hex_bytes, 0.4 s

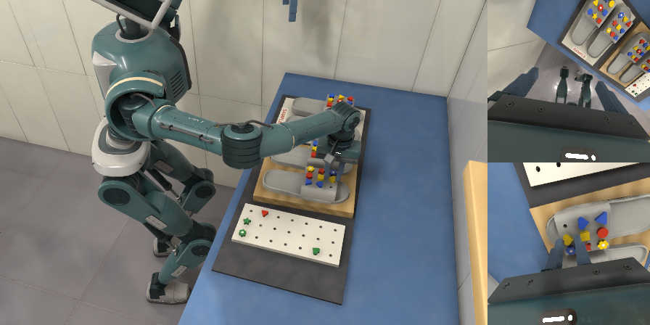R 240 868 830, -1 100 0, -97 -1 24, 22. L 133 588 1280, 0 100 0, 9 0 -100, 110. Base. Camera 971, -1 70 71, 100 1 0

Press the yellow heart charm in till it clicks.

8047F87F9800800800FF5800800800800800800000800800800
